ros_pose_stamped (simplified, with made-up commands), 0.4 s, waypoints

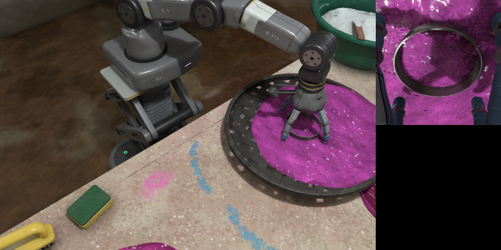R 552 170 81, 6 5 -100, 0 100 5, 126, tips 0 -73 123, 72 0 123, 0 72 123, -72 0 123. Camera 853 -404 742, -55 37 -75, 60 80 -5
pose: {position: {x: 0.5525, y: 0.1699, z: 0.0811}, orientation: {x: 0.000, y: 0.999, z: 0.023, w: 0.032}}
gripper: {position: 0.1261}
thumb: {thumb_x: 0.0000, thumb_y: -0.0727, thumb_z: 0.1235}
index: {index_x: 0.0725, index_y: 0.0000, index_z: 0.1232}
middle: {middle_x: 0.0000, middle_y: 0.0718, middle_z: 0.1234}
ring: {ring_x: -0.0719, ring_y: 0.0000, ring_z: 0.1234}

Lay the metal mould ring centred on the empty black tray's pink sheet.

pose: {position: {x: 0.5407, y: 0.1666, z: 0.1391}, orientation: {x: 0.000, y: 0.999, z: 0.023, w: 0.032}}
thumb: {thumb_x: 0.0000, thumb_y: -0.0722, thumb_z: 0.1232}
index: {index_x: 0.0724, index_y: 0.0000, index_z: 0.1231}
middle: {middle_x: 0.0000, middle_y: 0.0727, middle_z: 0.1234}
ring: {ring_x: -0.0726, ring_y: 0.0000, ring_z: 0.1235}
